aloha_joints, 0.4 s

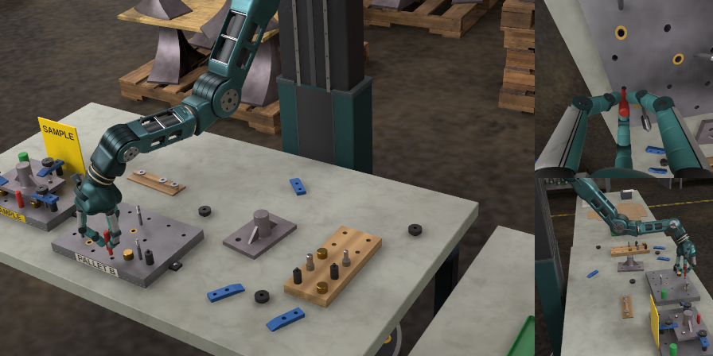R joints 12 30 66 -23 -63 -143, 584 -142 77, 0 0 -100, -71 70 0, 9, tips 0 -12 152, 11 6 152, -12 7 152. Torso joints 811. Base. Camera 1520 1020 1080, -68 -51 -52, -56 82 -8
[0.203, 0.519, 1.154, -0.400, -1.095, -2.491, 0.06, 0.000, -0.012, 0.152, 0.011, 0.006, 0.152, -0.012, 0.007, 0.152, 0.811, 0.000, 0.000, 0.000]

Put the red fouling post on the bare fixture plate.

[0.196, 0.524, 1.075, -0.431, -1.033, -2.452, 0.00, 0.000, -0.004, 0.147, 0.000, 0.000, 0.146, 0.000, -0.001, 0.146, 0.811, 0.000, 0.000, 0.000]
